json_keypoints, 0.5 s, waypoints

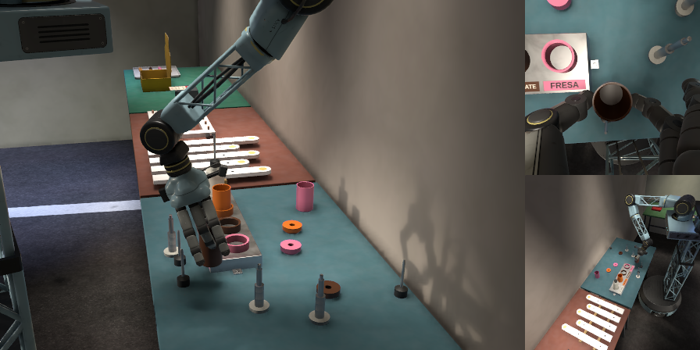R 396 6 920, 32 -14 -94, -34 -94 2, 49, tips 0 -38 176, 30 105 171, 0 34 178, -30 105 171. Camera -91 -1154 1576, 44 81 -37, 88 -48 1
{"arm": {"points": [358.3, 21.9, 1032.7, 408.0, 37.8, 919.3, 384.6, -26.7, 920.8], "thumb": [0.0, -37.6, 175.7], "index": [30.3, 105.1, 171.4], "middle": [0.0, 34.4, 177.7], "ring": [-30.3, 105.5, 171.3]}}

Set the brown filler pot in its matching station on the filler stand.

{"arm": {"points": [403.0, 65.3, 1051.1, 443.5, 92.4, 938.1, 445.9, 38.3, 939.0], "thumb": [0.0, -24.0, 172.5], "index": [30.3, 94.9, 176.5], "middle": [0.0, 12.4, 171.7], "ring": [-30.3, 98.8, 175.1]}}
